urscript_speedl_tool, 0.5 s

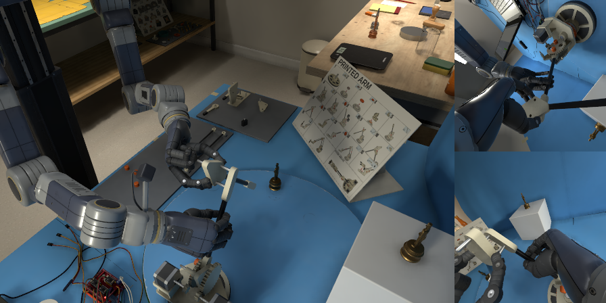R -17 578 473, 46 52 72, 83 3 -55, 4, tips 15 36 124, 20 54 125, 4 56 125, -13 57 121, -27 52 109. L -35 505 530, 82 0 -57, 54 -31 78, 38, tips 15 -18 124, 24 -71 125, 7 -71 125, -10 -43 56, -22 -42 51. Base. Camera 816, 0 65 76, 100 1 0

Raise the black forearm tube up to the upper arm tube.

speedl(in_tool([0.000, 0.000, 0.000, 0.00, 0.00, 0.00]), a=5) # right
rq_move(255) # right
set_thumb([0.000, 0.000, 0.000]) # right
set_index([0.000, 0.000, 0.000]) # right
set_middle([0.000, 0.000, 0.000]) # right
set_ring([0.000, 0.000, 0.000]) # right
set_little([0.000, 0.000, 0.000]) # right
speedl(in_tool([0.002, 0.000, 0.011, 0.00, 0.00, 0.00]), a=5) # left
rq_move(192) # left
set_thumb([0.000, 0.000, 0.000]) # left
set_index([0.000, 0.000, 0.000]) # left
set_middle([0.000, 0.000, 0.000]) # left
set_ring([0.000, 0.000, 0.000]) # left
set_little([0.000, 0.000, 0.000]) # left
set_base([0.000, 0.000, 0.000])
